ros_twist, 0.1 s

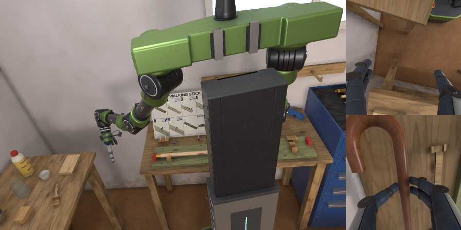R 576 -406 72, 0 0 -100, -99 17 0, 17, tips 0 -16 144, 12 18 146, -12 18 146. L 442 593 144, 0 0 -100, -100 0 0, 126, tips 0 75 145, 12 -74 147, -12 -74 147. Base. Camera -699 213 1171, 80 -1 -60, -12 -98 -15

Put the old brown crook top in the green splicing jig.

right_twist: {linear: {x: -0.026, y: 0.002, z: 0.011}, angular: {x: 0.00, y: 0.00, z: 0.00}}
right_gripper: {position: 0.002}
right_thumb: {thumb_x: 0.000, thumb_y: 0.000, thumb_z: 0.000}
right_index: {index_x: 0.000, index_y: 0.000, index_z: 0.000}
right_middle: {middle_x: 0.000, middle_y: 0.000, middle_z: 0.000}
left_twist: {linear: {x: 0.000, y: 0.000, z: 0.000}, angular: {x: 0.00, y: 0.00, z: 0.00}}
left_gripper: {position: 0.126}
left_thumb: {thumb_x: 0.000, thumb_y: 0.000, thumb_z: 0.000}
left_index: {index_x: 0.000, index_y: 0.000, index_z: 0.000}
left_middle: {middle_x: 0.000, middle_y: 0.000, middle_z: 0.000}
cmd_vel: {linear: {x: 0.000, y: 0.000}, angular: {z: 0.00}}
